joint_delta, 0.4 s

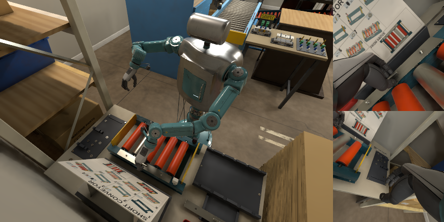R joints 72 57 -53 127 55 -93 58, 479 -243 235, -1 0 -100, 100 -1 -1, 34, tips 15 23 124, 21 71 125, 4 72 125. L joints 72 16 -63 57 25 -69 59, 697 182 90, 6 2 -100, -95 -31 -6, 16, tips 15 -31 124, 21 -62 126, 4 -61 125. Torso joints 306. Base. Camera 831 527 941, -43 -49 -76, -76 65 1

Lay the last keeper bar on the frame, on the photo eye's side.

R500500500500500500500501t500499500m500500500 L510503505513506482495507t500504500i500497500m500497500 B500500500
